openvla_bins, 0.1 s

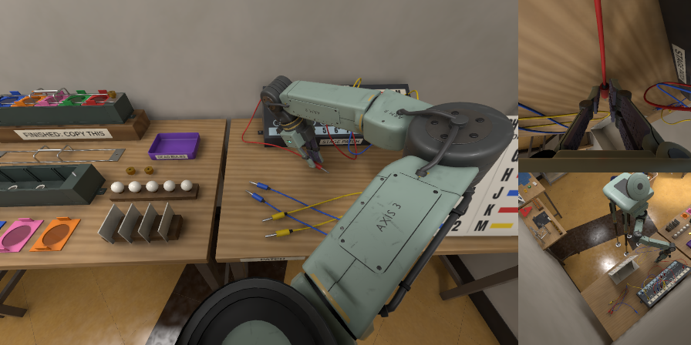R 176 -40 647, 52 66 54, 64 -72 25, 15. Base. Head -2 47. Camera 1312, 0 -68 -73

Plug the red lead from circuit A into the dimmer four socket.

127 126 118 144 133 139 1 128 128 128 128 128
